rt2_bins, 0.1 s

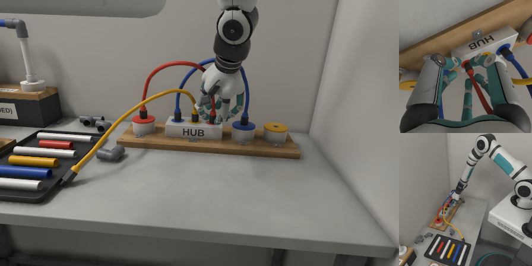R 651 78 99, 34 29 -90, 69 57 44, 45, tips 0 -27 146, 25 -8 146, 11 30 147, -12 30 148, -25 -8 147. Base. Camera 42 -190 321, 82 42 -39, 47 -88 4

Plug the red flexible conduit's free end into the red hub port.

0 120 123 127 128 128 128 202 128 128 128 128 128 128 129 127 128 127 127 128 128 128 128 128 128 128
